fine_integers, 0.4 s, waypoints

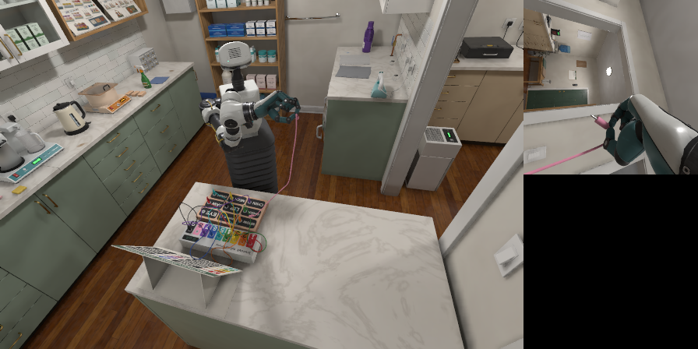R 635 107 1489, 71 66 -25, -44 69 58, 0, tips 17 38 107, 19 53 109, 7 45 63, -11 43 56, -22 42 51. Base. Camera 1305 -137 1898, -73 11 -68, 24 97 -9
63464,10686,148852,-1135,19334,9631,0,1710,3797,10664,1879,5283,10871,664,4490,6277,-1053,4284,5608,-2164,4200,5102,0,0,0

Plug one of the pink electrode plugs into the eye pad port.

59285,5825,141524,-4013,17869,9444,0,1809,4743,10213,2078,4385,10323,659,4489,6337,-1025,4280,5646,-2145,4158,5118,-5,9,-3
